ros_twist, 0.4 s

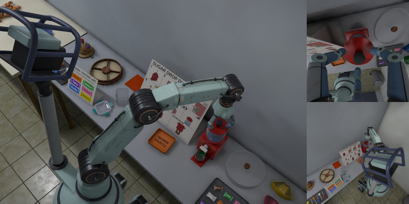R 487 -258 254, -1 -1 -100, -65 -76 1, 66, tips 0 -41 146, 37 20 146, -34 20 146. Base. Camera -220 -511 1324, 44 41 -80, 69 -72 1

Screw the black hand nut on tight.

twist: {linear: {x: 0.000, y: 0.000, z: 0.007}, angular: {x: 0.00, y: 0.00, z: 0.00}}
gripper: {position: 0.071}
thumb: {thumb_x: 0.000, thumb_y: 0.000, thumb_z: 0.000}
index: {index_x: -0.003, index_y: -0.002, index_z: -0.002}
middle: {middle_x: 0.000, middle_y: 0.000, middle_z: 0.000}
cmd_vel: {linear: {x: 0.000, y: 0.000}, angular: {z: 0.000}}
